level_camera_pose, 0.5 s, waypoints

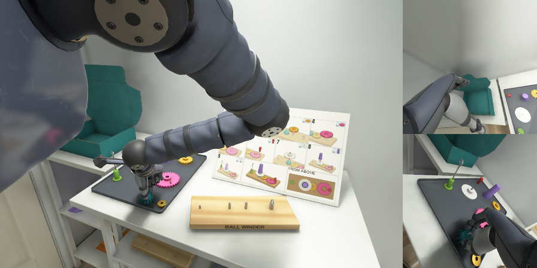R -176 443 569, 0 100 0, -6 0 100, 19, tips 15 29 125, 24 63 125, 6 62 126, -10 40 66, -21 39 60. L -323 -73 786, 0 100 0, 1 0 -100, 96, tips 15 12 123, 21 -106 124, 4 -106 125, -13 -107 122, -28 -104 102. Camera 476, 0 39 92, 100 0 0
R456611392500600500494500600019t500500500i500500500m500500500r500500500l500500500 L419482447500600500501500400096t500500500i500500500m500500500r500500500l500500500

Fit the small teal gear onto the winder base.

R466601390500600500494500600001t501516494i499494498m500493496r500500495l501502495
